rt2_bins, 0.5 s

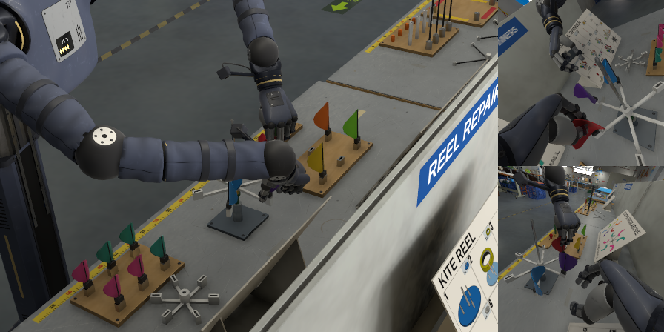R 574 -45 209, -40 15 -90, 34 94 0, 33, tips 15 23 124, 24 70 125, 6 70 125, -10 40 66, -21 39 59. L 516 152 188, -1 -2 -100, -58 82 -1, 0, tips 16 -42 124, 24 -53 125, 6 -52 125, -10 -43 56, -22 -42 51. Base. Camera 983 -1290 1139, -29 78 -55, 95 31 -5

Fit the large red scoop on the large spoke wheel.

0 128 128 128 128 128 128 167 128 128 128 128 128 128 128 128 128 128 128 128 128 128 128 140 106 129 126 127 61 255 128 123 126 128 130 127 128 130 127 128 128 128 128 128 128 128 128 128
